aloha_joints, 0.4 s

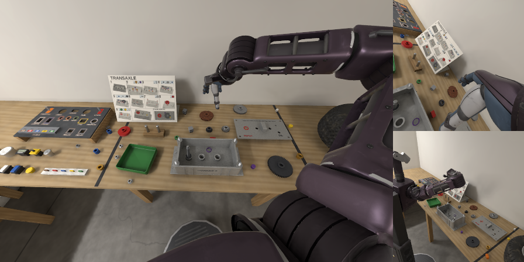R joints 138 59 -132 120 -101 58 -119, 486 -220 372, 0 0 -100, 100 2 0, 81, tips 13 -10 103, 20 89 104, 5 90 105, -9 34 67, -18 33 70. Torso joints 802. Base. Head -20 50. Camera 123 -29 669, 60 -22 -77, -34 -94 0
[2.416, 1.024, -2.305, 2.089, -1.768, 1.021, -2.078, 1.00, 0.013, -0.010, 0.103, 0.020, 0.089, 0.104, 0.005, 0.090, 0.105, -0.009, 0.034, 0.067, -0.018, 0.033, 0.070, 0.802, 0.000, 0.000, 0.000, -0.349, 0.873]

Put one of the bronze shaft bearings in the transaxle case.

[2.415, 1.025, -2.304, 2.089, -1.769, 1.021, -2.078, 0.96, 0.013, -0.003, 0.104, 0.020, 0.079, 0.105, 0.005, 0.082, 0.105, -0.009, 0.034, 0.056, -0.018, 0.033, 0.051, 0.802, 0.000, 0.000, 0.000, -0.348, 0.873]
